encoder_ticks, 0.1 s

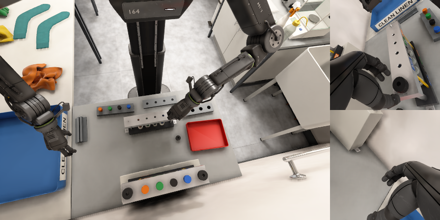R joints 50 81 -91 103 36 -20 49, 432 -397 192, 0 0 -100, 98 18 0, 62, tips 13 2 105, 20 77 106, 6 77 106, -8 34 55, -18 33 50. L joints 41 45 -79 113 51 -44 -3, 384 56 192, 1 0 -100, -35 94 0, 36, tips 15 -15 105, 21 -65 106, 4 -64 105, -8 -35 49, -19 -34 45. Torso joints 927. Base. Camera 591 -86 829, -34 14 -93, 20 98 8
2613,2970,1007,3224,2461,1824,2602,62,13,2,105,20,77,106,6,77,106,-8,34,55,-18,33,50,2516,2561,1154,3334,2625,1548,2016,36,15,-15,105,21,-65,106,4,-64,105,-8,-35,49,-19,-34,45,927,0,0,2048

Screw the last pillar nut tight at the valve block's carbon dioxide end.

2620,2975,1001,3212,2490,1837,2572,63,13,1,104,20,77,106,6,77,105,-8,34,55,-18,33,50,2512,2524,1172,3212,2633,1590,2018,38,13,-14,105,21,-66,106,4,-65,105,-8,-35,53,-18,-33,48,926,0,0,2048
